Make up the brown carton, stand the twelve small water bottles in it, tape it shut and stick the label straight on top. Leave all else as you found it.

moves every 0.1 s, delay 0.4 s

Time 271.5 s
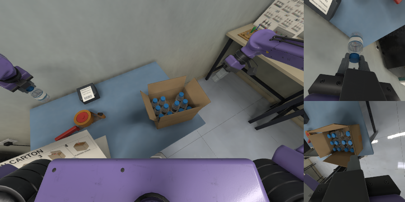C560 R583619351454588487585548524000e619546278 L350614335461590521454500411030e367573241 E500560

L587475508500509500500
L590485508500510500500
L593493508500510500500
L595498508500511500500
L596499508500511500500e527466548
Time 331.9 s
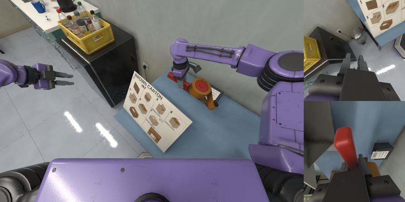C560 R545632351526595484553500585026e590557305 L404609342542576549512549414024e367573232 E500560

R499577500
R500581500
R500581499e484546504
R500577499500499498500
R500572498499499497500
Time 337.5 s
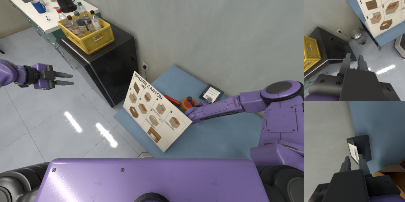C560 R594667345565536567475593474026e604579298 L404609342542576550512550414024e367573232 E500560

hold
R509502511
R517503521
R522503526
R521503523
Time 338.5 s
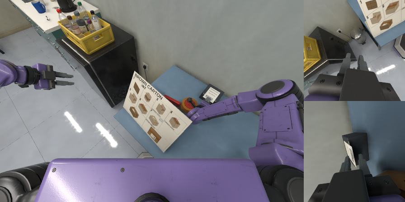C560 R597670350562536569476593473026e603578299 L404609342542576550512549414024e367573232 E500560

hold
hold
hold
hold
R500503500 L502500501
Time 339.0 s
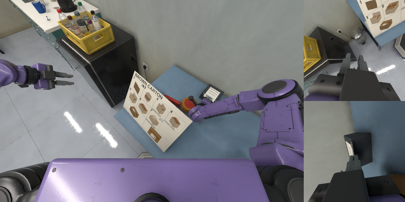C560 R600669353563535570477594474002e604577299 L404609342542576550512550414024e368573233 E500560

R499496498 L509501500498499501500
R497487497 L517502498496497502512
R496475495 L524502496495496503500
R494463493e516474489 L527502494494495503500e499498505
R495452493e520470485 L527502491494495503500e498497509
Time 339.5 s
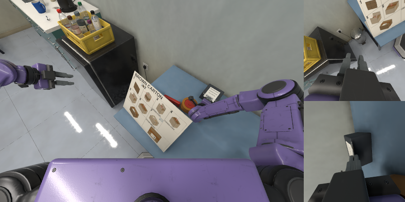C560 R600669353563534570477594474002e604577299 L404609342542576550512550414024e367573233 E500560

R497448495500502500500e521470482 L527502491494495503500
R500452496501508500500 L528503493494495503500
R502456497502516501500 L529503494494495503500
R504462496503525502500 L528503494493495503500
R504465494503533502500 L528503493494495503500
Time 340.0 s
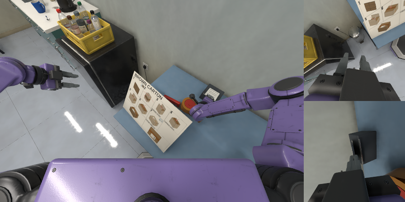C560 R598658351562536569476593473000e609568295 L412610340537580547515544412036e367572235 E500560

R503468492503537502500e484496513 L527503493493495503500
R500471490503540502500 L528503493494495503500
R496473488503540503500 L528502493494495503500
R492475486503541503500 L529502493494496503500
R488478485504541503500 L528502493494496503500
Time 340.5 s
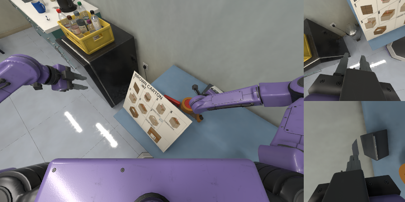C560 R599642349576536553468593482000e609563294 L422610337531585542519538409036e367571241 E500560

R485482483504541502500 L528503493494495502500
R482485482504542502500e455481518 L528503493493495503500
R479487482504542503500 L528503493493495503500
R477489481504542503500 L529502493493495503500
R474490481504541503500 L529502492494495503500
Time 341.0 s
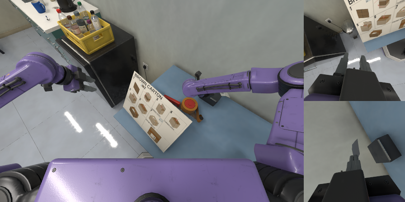C560 R597633345592538512461592504000e597557301 L433611335525590537523531408036e368569250 E500560

R471491481504541503500 L529502492494495503500
R469492482504541503500 L528502492494495503500
R468493486504541503500e470497506 L528502492494495503500
R467494490504541503500e474501505 L528502493494495503500e514493532
R467495494504541503500 L529502493494495502500
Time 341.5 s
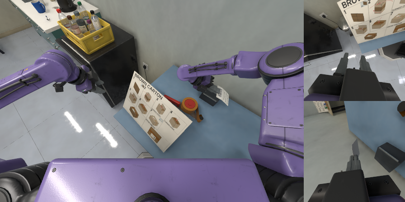C560 R591629338586541471465590525000e584552305 L442612333520593531528525407036e370567258 E500560

R468496498504541503500 L529502493494496502500
R469497502504541504500 L528502492493496502500
R469497505504541504500 L528502492493495503500
R470498509504540504500 L528502492493495503500
R471498511504540503500 L529503492494495503500
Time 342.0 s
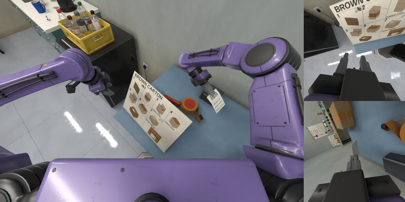C560 R580627333560546434481588544000e573550308 L453613330514596525533519408036e374563270 E500560

R472499514503540503500 L529502493494495503500
R472499517503540503500 L529502492494495503500
R471500520503541504500 L528502492494495503500e526491526
R471500523504541504500 L528501492494495503500
R472501524504541504500 L529501492494495503500
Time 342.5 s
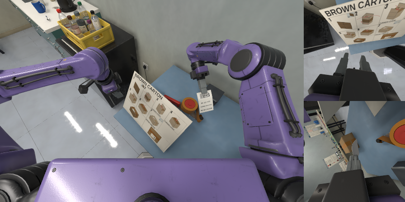C560 R568626335514552416505584553000e569555309 L464614327509598517539512409036e384558283 E500560

R473500526504541503500 L529501493494495503500
R473500527503541503500 L529502492494495503500
R473500528503541503500 L528502492494496502500
R473500529504541504500 L528502492493495502500e531494519
R476500528504539503500 L527502492494496502500e529496517
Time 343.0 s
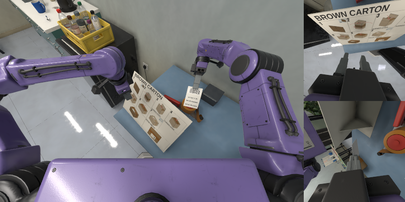C560 R558626342474555421526583550000e573558310 L473615324505599510544507410036e391555291 E500560

R483500522503530502500 L520501495495497502500
hold
R496500506 L505500498499499500500
hold
hold
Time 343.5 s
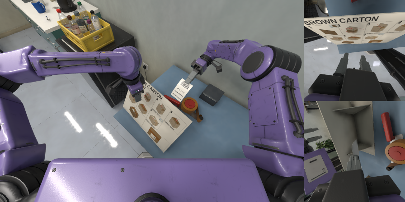C560 R548626352437556447544583534000e578554308 L484615322501600502549502413036e403552298 E500560

R499500500 L500500500
hold
B500500496
B500500490
B499500482
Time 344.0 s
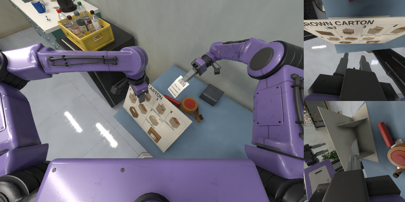C560 R546626355429556458549583528000e580551307 L487616321500600500550500414036e406551300 E500560

B499500474
R502500499 B499500466
B499500459
L502500500 B498500453
B498500446
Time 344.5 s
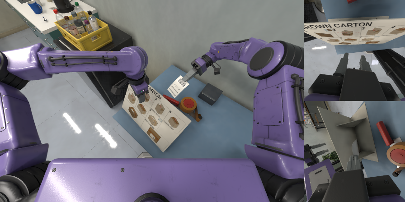C560 R546626355429556458549583528000e580551306 L487616321500600500550500414036e406551300 E500560

B498500440
B498500434
B498500429
R501500499 B498500424
B497500420
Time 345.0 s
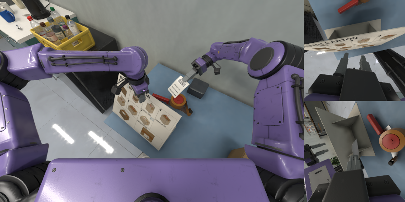C560 R546626355429556458549583528000e580551306 L487616321500600500550500414036e406551300 E500560

B497500416
R501499499 B497500413
L501499499 B497500410
B497500409
B497500407
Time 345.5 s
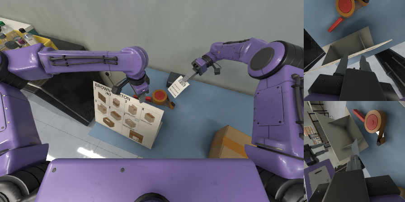C560 R546626355429556458549583528000e580551306 L487616321500600500550500414036e406551300 E500560

B497500407
B497500407
B497500408
B497500409
B497500412
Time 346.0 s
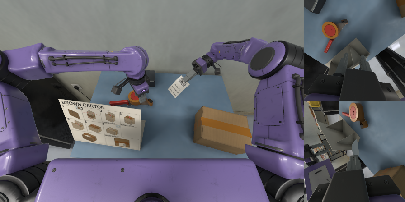C560 R546626355429556458549583528000e580551306 L487616321500600500550500414036e406551300 E500560

B497500415
B497500418
B497500422
B498500427
L499500500 B498500432
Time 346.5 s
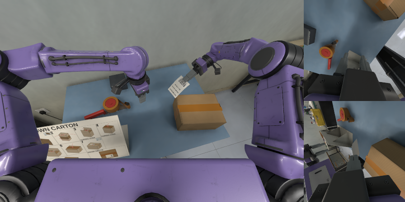C560 R546626355429556458549583528000e580551306 L487616321500600500550500414036e406551300 E500560

R499500500 B498500438
B498500444
L499500499 B498500451
R498500500 B498500457
B498500465
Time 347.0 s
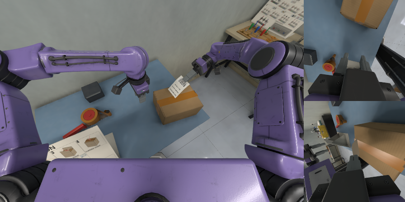C560 R546626355429556458549583528000e580551306 L487616321500600500550500414036e406551300 E500560

B499500472
L499500500 B499500480
B500500487
R498500500 L498500500
hold
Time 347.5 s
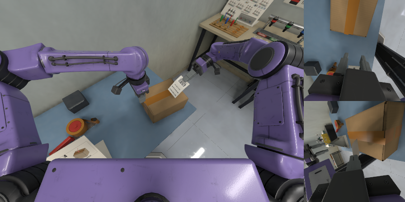C560 R546626355429556458549583528000e580551307 L487616321500600500550500414036e406551300 E500560

hold
hold
hold
hold
R480502490 L506508504
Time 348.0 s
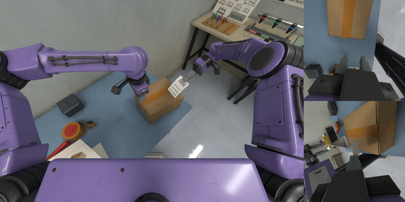C560 R546626355429556458549583528000e580551306 L487616321500600500550500414036e406551300 E500560

R459505480 L512517508
R440507470 L517525511
R436510467 L520529512
R449517473501499500500e474487499 L521529513e522518514
R467525482e480502504 L521530513e523520513
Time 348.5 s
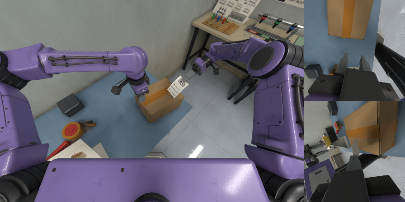C560 R543626354428556458549583528000e579551306 L487616321500600500551500414036e406551300 E500560

R487532492500499501500 L522530514e522520512
R499535499498500503500 L522530514500499500500e523519511
R507535504497500505500 L522530514e524518510
R510532506496501507500 L522530514e523521509
R511530506496500507500 L522530514
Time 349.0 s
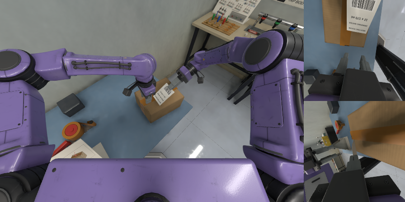C560 R524633345429556458548583529000e570545306 L496628326500600500550500414036e416558306 E500560

R510528505496500507500 L522532514
R509527505496500506500 L527539517
R507525504497501505500 L531546519
R505518503498501504500 L526547516e534532504
L518542511e522529501
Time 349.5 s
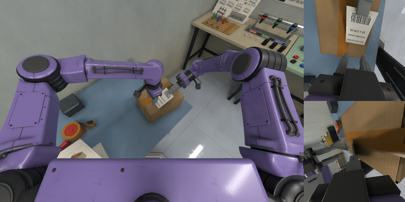C560 R526643346425550456543587525000e572556309 L503638331500600499551500414036e423563309 E500560

R502504501 L508529505
R502501501500500500510
hold
hold
hold
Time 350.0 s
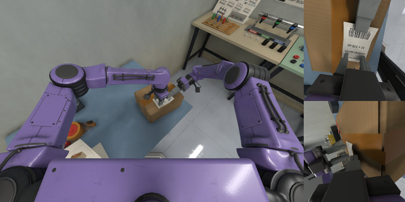C560 R528651347423544454538590522000e574570310 L512653336499600499551500414036e435573311 E500560

hold
hold
R502500502
R510497507
R521492513 L502505501
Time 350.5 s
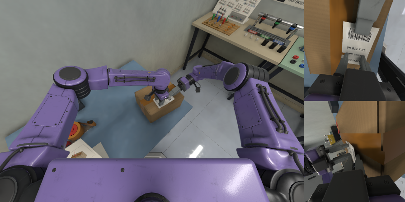C560 R529651347423544454538590522010e575571311 L512655337500600500551500414036e436576311 E500560

R531482520 L510498506
R538472524 L519493511
R543462526 L525498515
R545456523 L526504515
R547454506 L525501515
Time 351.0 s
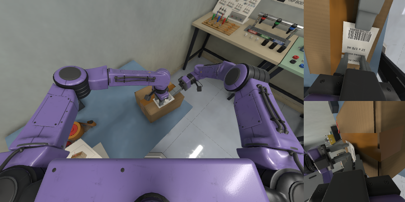C560 R532650349423544454538590522010e576571311 L512654337500600500551500414036e436576311 E500560

R548453486 L526494515e530506496
R549454470 L526498516
R552454462e536436476 L524503514
R552454458e534441472 L515492508
R549456458 L503473501
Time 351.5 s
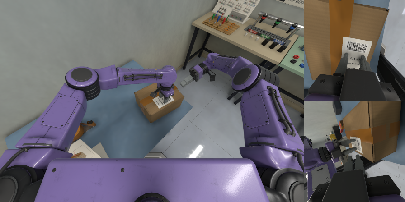C560 R547636356423544455538590522010e582571309 L520654342500600499551500414036e445576311 E500560

R535467467 L488455493
R520480479 L476448486
L468448481e454464504
L463449479e450466501
L461450478e451468498
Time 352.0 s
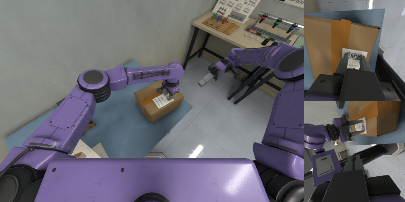C560 R566619343422544455538590522010e594550300 L526651345500600500551500414036e453578309 E500560

L461449477e454468495
L461449476e454467491
L463451476e458469489
L472463482
L482478489
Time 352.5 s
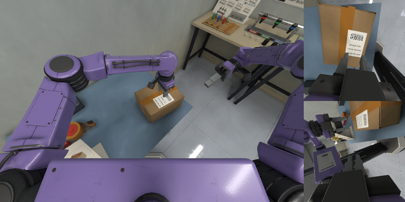C560 R570616339423544454538590522010e598545296 L515632339501600501551500414036e438565311 E500560

hold
hold
hold
hold
L479499502496502498500
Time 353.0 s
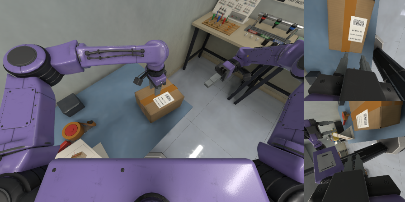C560 R570616340423544454538590522010e598545297 L504617333500600501551500414036e425555308 E500560

L458498504493504497514e461508490
L438498507490506496500e448512485
L429498509488507495500e443514480
L426498509487507495500e447514478
L426498509487507495500e451513476
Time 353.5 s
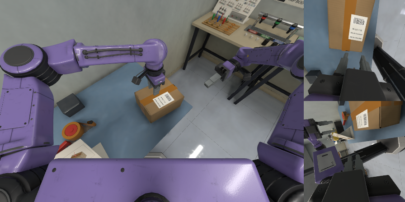C560 R569616339423544454537590522010e598545297 L502617332500600499550499414037e423554308 E500560

L426497509487508495500e457511476
L426498509487508496500e462510476
L425497509487508496500e468507477
L425497509487508496500e473506479
L425497509487507495500e478505482
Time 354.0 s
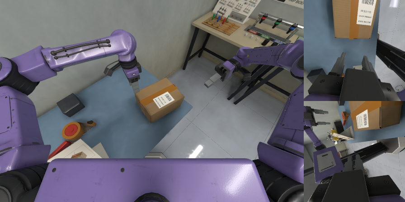C560 R570616339423544454538590522010e598545296 L477616336506599484543483411050e404559301 E500560

L425497509487508495500e482503484
L425497509487508495500e487502488
L425497509488508495500e492499493
L425497509488508495500e496498496
L428497509488507496500
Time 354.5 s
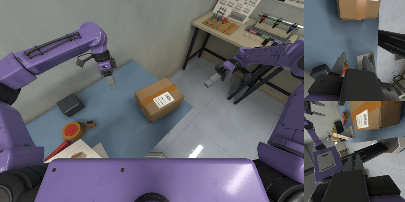C560 R570616339423544454538590522010e598545296 L450615339510594468532466412050e392562293 E500560

L446497507491506497500
L467498504
hold
hold
hold
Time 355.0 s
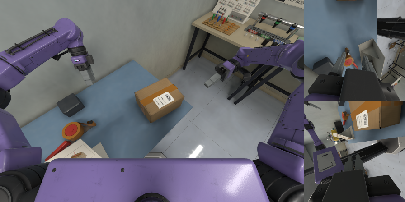C560 R570616339423544454538590522010e598545297 L423614342512587452521451416050e388562289 E500560

hold
hold
B493500508
B482500522
L499499498 B468499540
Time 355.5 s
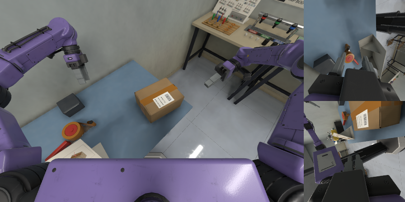C560 R569616340423544454538590522010e598545297 L417613343512585449519448417050e389561290 E500560

R497496495 B457498556
L496498493501499500500 B448497568
B442496574
R499500499 L499499498 B439496576
L501499499 B440496575
R502501500 B445496569
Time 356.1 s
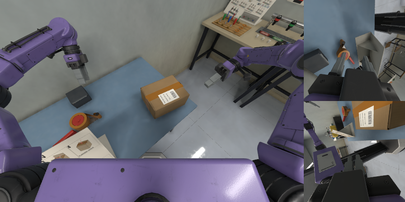C560 R569616339422543454537590522010e598545295 L417614343511585449519447417050e388561289 E500560

B452497560
L501501502 B463498546
R502501502 B475499529
L504501505 B489499513
R504503503
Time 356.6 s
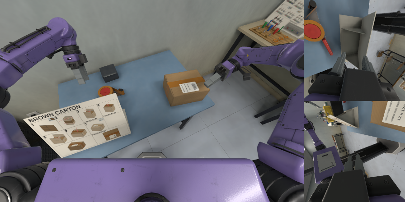C560 R569616340423544454538590522010e598545297 L417613343512585449519448417050e389561290 E500560

hold
hold
hold
hold
R500499499
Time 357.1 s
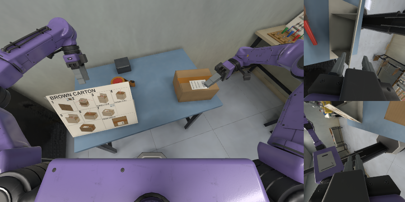C560 R569616340423544454538590522010e598545297 L417613343512585449519448417050e389561290 E500560

hold
hold
hold
hold
hold
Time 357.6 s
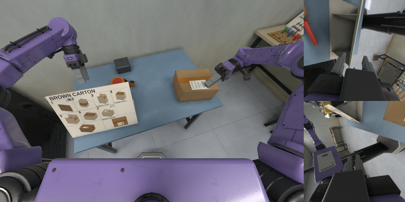C560 R570616340423544454538590522010e599545297 L417613343512585449519448417050e389561290 E500560

L501512492 B500500500
L502525485
L503533480
L503534479
L503531480
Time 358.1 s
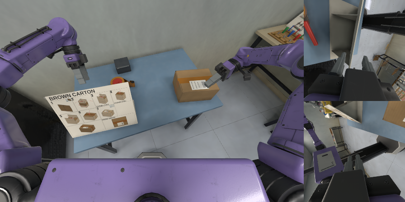C560 R570616340423544454538590522010e598545297 L417613343512585449520448417050e389561290 E500560

L503528482
L503520487
L502513493500500500460
L501506497500500500460
L500502499500500500467
